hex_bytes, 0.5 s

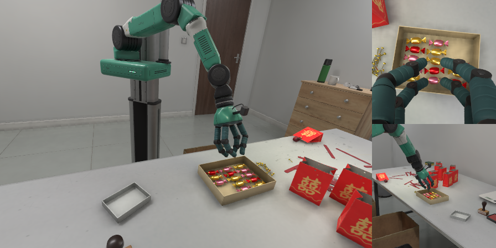R 181 298 506, 25 87 -42, -85 -1 -52, 19, tips 18 -18 147, 18 18 146, -18 18 147, -18 -18 147. Camera 393, 3 39 92, 100 -8 0

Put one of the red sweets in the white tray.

7FA80A83D801807819D7F800800800800800800800800800800800800
